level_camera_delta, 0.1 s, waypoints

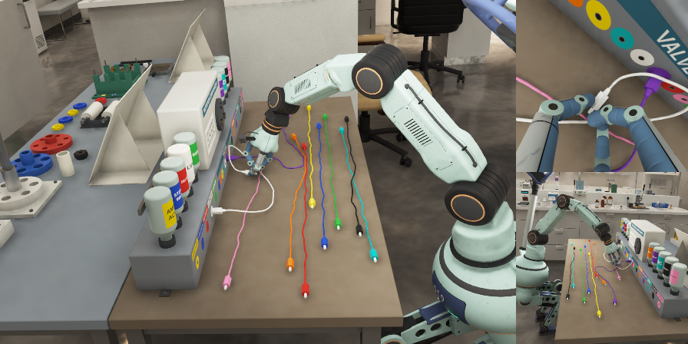R -86 745 1426, -46 88 8, -3 -11 99, 18, tips 0 -20 147, -10 -6 126, -16 11 146. Base. Camera 767, -4 47 88, 100 9 0

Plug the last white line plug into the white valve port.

R500500500501499501501t500499500i501501501m500500500 B500499500
